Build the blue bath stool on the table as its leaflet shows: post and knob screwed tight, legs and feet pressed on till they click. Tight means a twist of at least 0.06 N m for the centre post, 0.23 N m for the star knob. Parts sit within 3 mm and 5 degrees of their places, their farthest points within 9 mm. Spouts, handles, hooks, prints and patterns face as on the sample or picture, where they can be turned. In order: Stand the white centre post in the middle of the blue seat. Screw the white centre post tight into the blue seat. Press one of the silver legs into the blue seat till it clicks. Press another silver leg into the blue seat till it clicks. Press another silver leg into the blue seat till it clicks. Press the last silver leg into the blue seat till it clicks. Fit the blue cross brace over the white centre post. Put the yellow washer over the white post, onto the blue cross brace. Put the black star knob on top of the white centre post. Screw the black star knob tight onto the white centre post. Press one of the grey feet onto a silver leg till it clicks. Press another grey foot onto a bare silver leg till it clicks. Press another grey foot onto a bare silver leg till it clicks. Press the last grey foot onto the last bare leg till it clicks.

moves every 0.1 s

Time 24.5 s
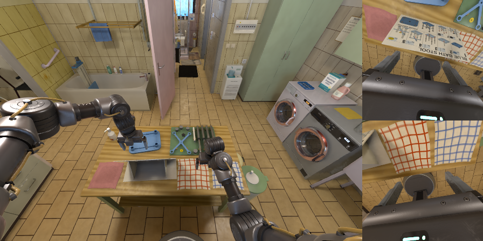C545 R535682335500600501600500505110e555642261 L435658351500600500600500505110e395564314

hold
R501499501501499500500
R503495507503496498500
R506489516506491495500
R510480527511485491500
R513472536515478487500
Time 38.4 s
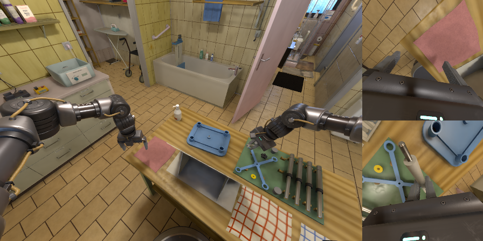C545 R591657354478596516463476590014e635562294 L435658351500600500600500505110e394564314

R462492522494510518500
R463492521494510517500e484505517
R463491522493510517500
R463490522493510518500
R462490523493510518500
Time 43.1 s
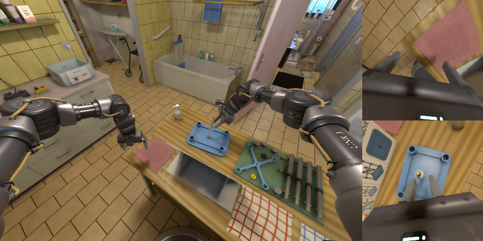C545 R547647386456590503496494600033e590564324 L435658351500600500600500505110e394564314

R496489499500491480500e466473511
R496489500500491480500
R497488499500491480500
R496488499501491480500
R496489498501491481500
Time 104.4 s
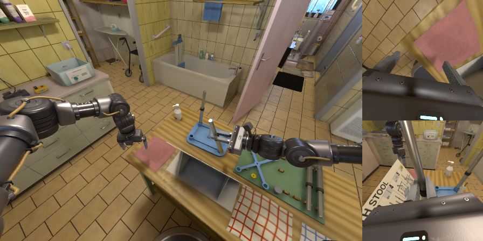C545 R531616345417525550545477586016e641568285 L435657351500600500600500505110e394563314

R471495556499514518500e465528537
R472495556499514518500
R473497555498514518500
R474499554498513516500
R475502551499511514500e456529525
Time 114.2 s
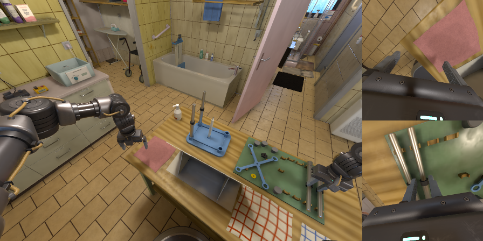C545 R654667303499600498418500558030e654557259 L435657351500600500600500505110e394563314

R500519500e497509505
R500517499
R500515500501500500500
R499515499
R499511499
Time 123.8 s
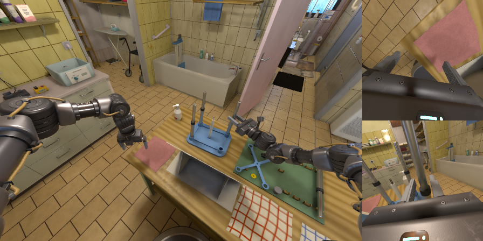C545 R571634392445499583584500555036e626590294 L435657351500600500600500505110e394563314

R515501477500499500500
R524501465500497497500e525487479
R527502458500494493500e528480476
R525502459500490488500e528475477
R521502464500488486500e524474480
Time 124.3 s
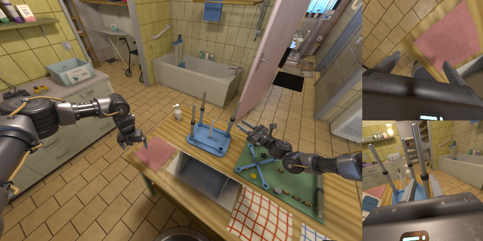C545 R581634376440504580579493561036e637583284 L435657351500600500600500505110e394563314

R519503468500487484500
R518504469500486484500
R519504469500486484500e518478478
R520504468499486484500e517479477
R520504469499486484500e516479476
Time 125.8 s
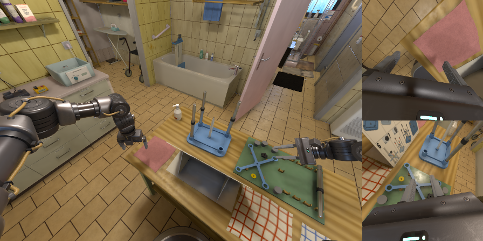C545 R611640334427561532505458591036e654556257 L435657351500600500600500505110e394563314

R530508476499487483500
R531508479499486483500
R532509479499486483500
R531509480499486483500
R532509479499487483494
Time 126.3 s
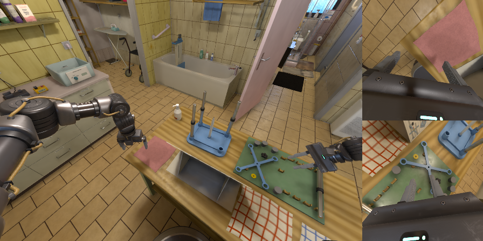C545 R627645321442580515471462588036e655554256 L435657351500600500600500505110e394563314

R532509479499487483500
R533509479500487483500
R532508479500486484500
R533508478499486484500
R532507479499487483500
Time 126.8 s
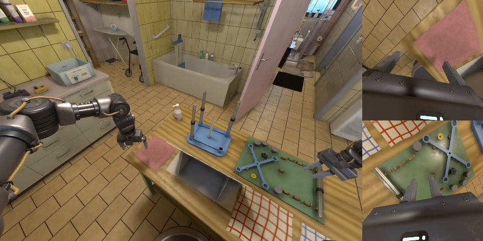C545 R640648312461592506446472579030e655553254 L435657351500600500600500505110e394563314

R532508479499487483500
R531509479500487484500
R531512479500487484500
R529518479500487484500
R526524481499489486500
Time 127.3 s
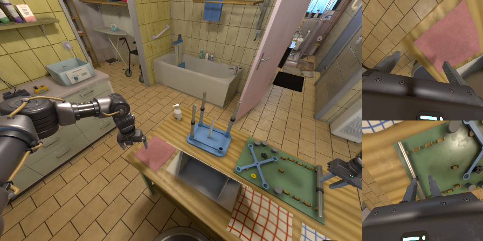C545 R657654301489599499423492563030e656554249 L435657351500600500600500505110e394563314

R519528486499493490500
R511526493500496495500
R504517497
R500507500
hold
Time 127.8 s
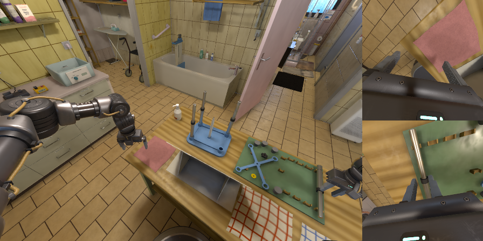C545 R662664297498600498418499558030e656556251 L435657351500600500600500505110e394563314

hold
R500500499
R500505500
R500513500
R499519501500500499500
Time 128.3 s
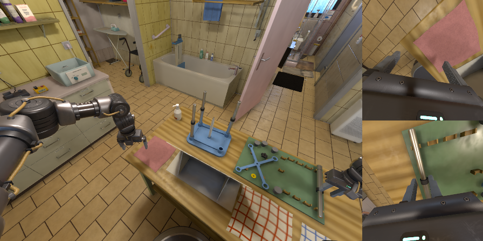C545 R662666297498600498418499558030e655556252 L435657351500600500600500505110e394563314

R499520501e496508510
R499518501e498509510
R500516499e498509508
R500515500e498509509
R499514500e498509507
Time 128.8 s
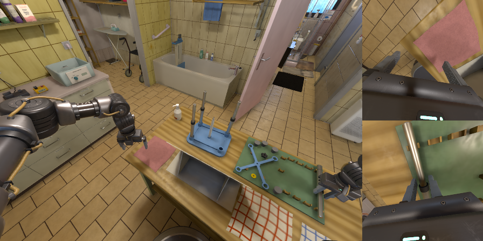C545 R662675297499600498418500558030e654560257 L435657351500600500600500505110e394563314

R500511500
R499506500
hold
hold
R500499500500500500470
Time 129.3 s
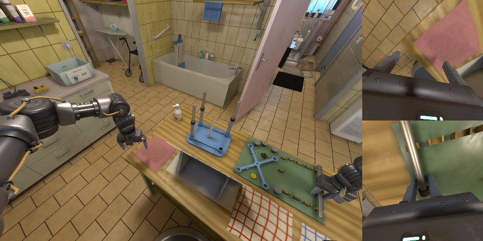C545 R662678297499600498418500558030e654561258 L435657351500600500600500505110e394563314

hold
R500500500
hold
hold
hold
R500494500
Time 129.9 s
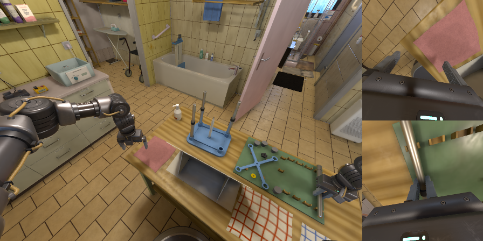C545 R662678297499600498418500558016e654561258 L435657351500600500600500505110e394563314

R500483500
R494471499500501501500
R484463498499502502500
R471461496498504506500
R460462495498507511500
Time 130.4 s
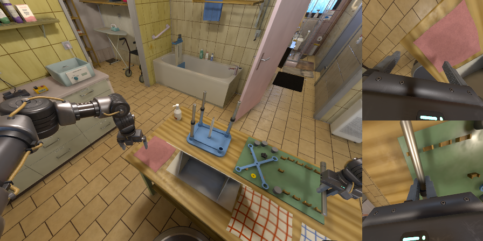C545 R656665297496600497420498560016e656557251 L435657351500600500600500505110e394563314

R453465494497510515500
R451468494496512517500
R450470495496512518500
R450472495496512518500
R450472495496512518500
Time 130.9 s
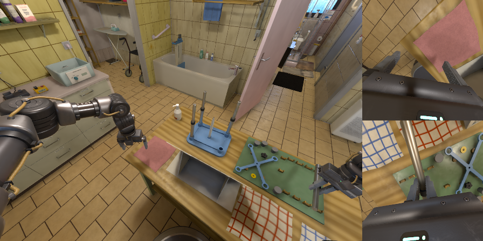C545 R634649294469595495435483574016e657555243 L435657351500600500600500505110e394563314

R449472495496512518500
R449472496496512518500
R448472498496512518500
R449472502497512518500e500503488
R448471506497512518500e500504490
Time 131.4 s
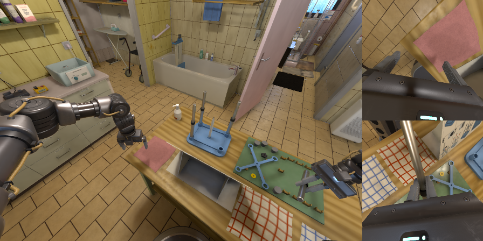C545 R610636292443582498457473586016e657554237 L435657351500600500600500505110e394563314

R449471510497512519500
R451472514496512519500
R453473519496512518500
R454473525496512518500
R457474529497512518500
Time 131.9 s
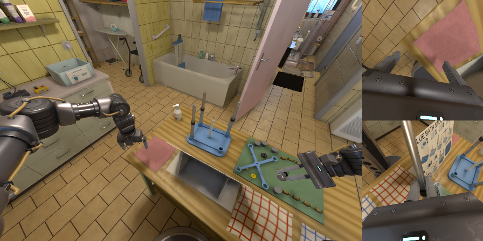C545 R587623300423563507483470594016e657555237 L435657351500600500600500505110e394563314

R460476533497512518500
R464477538497513518500
R468479543496513518500
R471481547496513518500
R474483549497512518500
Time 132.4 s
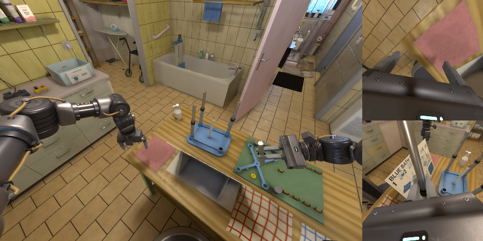C545 R571614316411542519508474596016e656555250 L435657351500600500600500505110e394563314

R477485550497513518500
R478487551497513518500
R479491551496513518500e486512543
R479495551496512518500e483515545
R480501551497512517500
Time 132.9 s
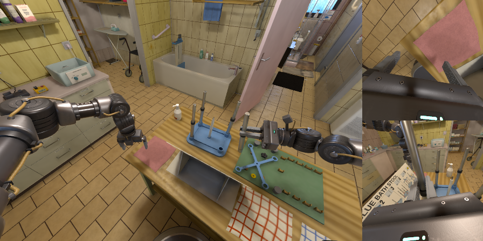C545 R560607340408517535533486593016e650560269 L435657351500600500600500505110e394563314

R480510549497512516500
R484520541497510514500
R489529529498508511500
R494532517499505507500
R497531508
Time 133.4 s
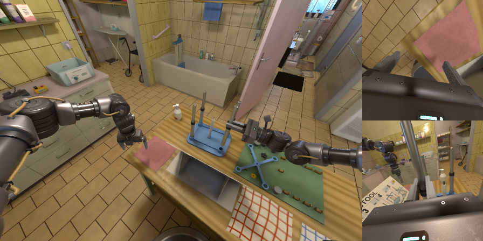C545 R553617359413498549549500587016e639575284 L435657351500600500600500505110e394563314

R499523502
R499512500
hold
hold
hold
R503503499
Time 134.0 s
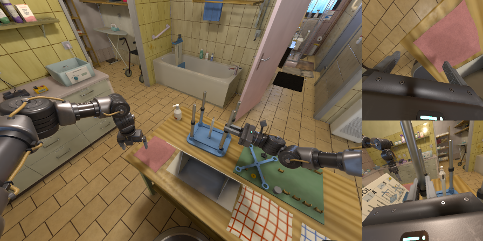C545 R552623360413498549549500587016e637580286 L435657351500600500600500505110e394563314

R505507498499500499500e499500502
R504511498
R501512500
R500517500
R500520500
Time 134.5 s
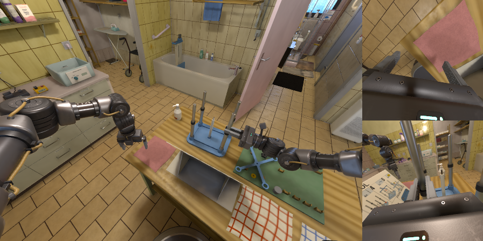C545 R554627360413499549549501587016e636582287 L435657351500600500600500505110e394563314

R500519500
R500516500
R500513500
R500514501
R501516501
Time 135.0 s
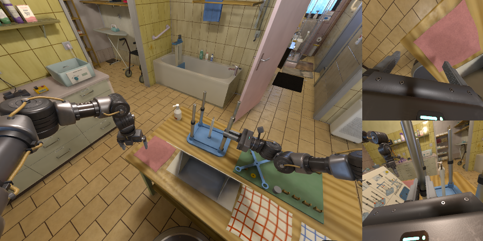C545 R554633361413497549549500587016e633587288 L435657352500600500600500505110e395563315

R501518501
hold
hold
hold
R501510501
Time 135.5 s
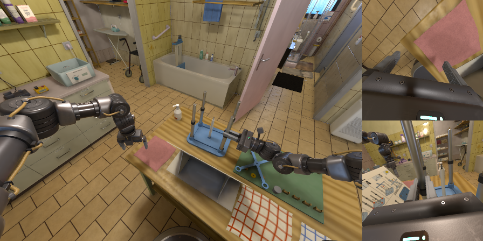C545 R554633361413496549549499587016e633588288 L435657352500600500600500505110e395563315

R501505500
R501500500
R500495500
hold
hold
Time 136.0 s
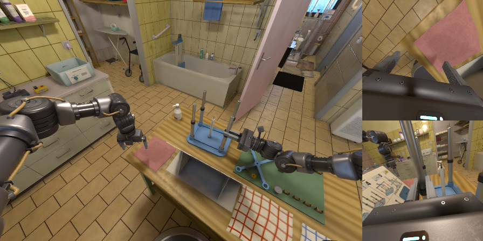C545 R553632360413499550550500587016e634585286 L435657351500600500600500505110e394563314

hold
R500497499
hold
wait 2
R500501499
R500504499501500501520
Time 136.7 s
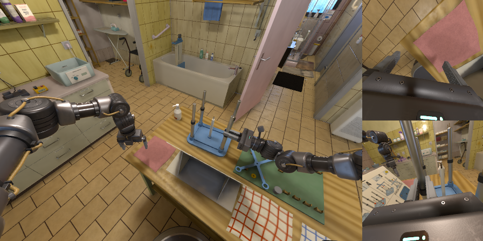C545 R554632360413499549549501587016e634585286 L435657351500600500600500505110e394563314

R500504499
hold
hold
hold
hold
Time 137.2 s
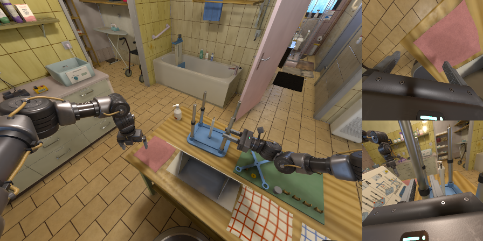C545 R554633360413498550550500587036e634586286 L435657351500600500600500505110e394563314

R502501498
R512501493e505495496
R522501487500500499500
R527501480501496495500
R526503476502492490500
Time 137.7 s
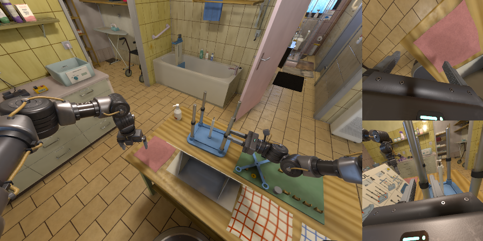C545 R560634355412500548548499588036e637584283 L435657351500600500600500505110e394563314

R521503477503488486500
R516505480503487485500
R514505484502486484500
R515506484502486484500e508474498
R515505484503486484500e508478495
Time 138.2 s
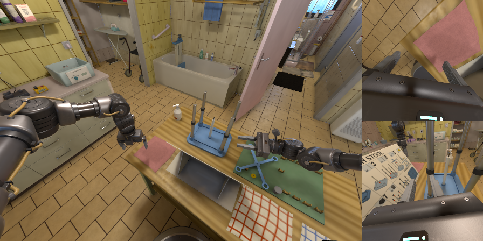C545 R569636346407521530527486595036e643571281 L435657351500600500600500505110e394563314

R516507484503486484500e507480495
R517507485503486483500e505482497
R517508487503486483500e503482499
R517509489503486484500e499483506
R518511490502487484500e497485510
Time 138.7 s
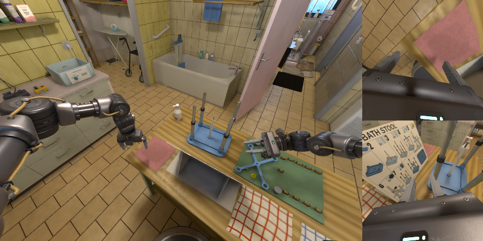C545 R576639340410542513503477597036e645563280 L435657351500600500600500505110e394563314

R519513493502487483500e495488511
R519513494502486483500e493492513
R519514497503486484500e490492516
R520514498503486484511e489492519
R519515499503486483500e487493519
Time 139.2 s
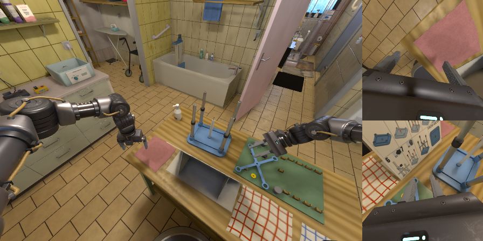C545 R586646337425565495472475593036e642558286 L435657351500600500600500505110e394563314

R519515500503486483500e486494520
R519515501503486483500e485495520
R519515502502487484500e485498521
R519514503502487484500e484499518
R519514503503487484500e486499518
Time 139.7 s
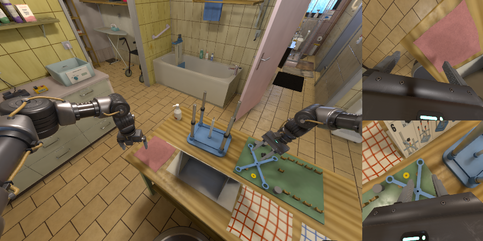C545 R596653337447583484446482583047e635556295 L435657351500600500600500505110e394563314

R519515503503486484500e485502516
R518516503503486483500e485503516
R518517503503487483500
R516517503503488485500
R511520501502490488500e489511508
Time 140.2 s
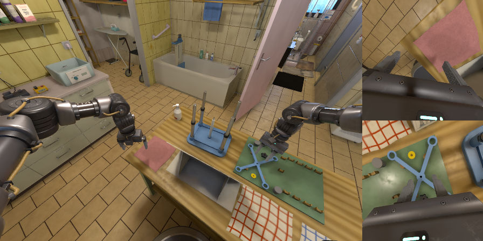C545 R605661339475595480426495568047e628557302 L435657351500600500600500505110e394563314

R506522499501493492500e491516506
R502516498e495512503
R501508499e498504500
Re500500499
hold
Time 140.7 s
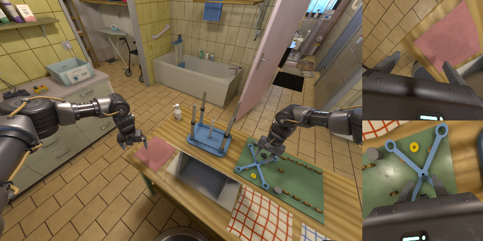C545 R606667338483596479422500563047e626561304 L435657351500600500600500505110e394563314

R499499500
hold
R499501500
R498506499
R497513497500500499500
R496517496
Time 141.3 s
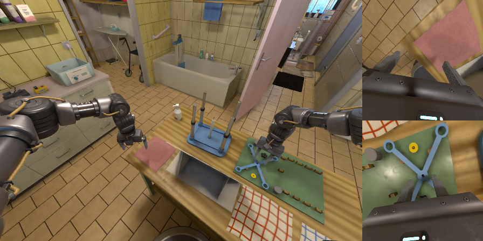C545 R606669338483596479422500563047e625563304 L435657351500600500600500505110e394563314

R496517496
R497516497
R498514497
R498509498
hold
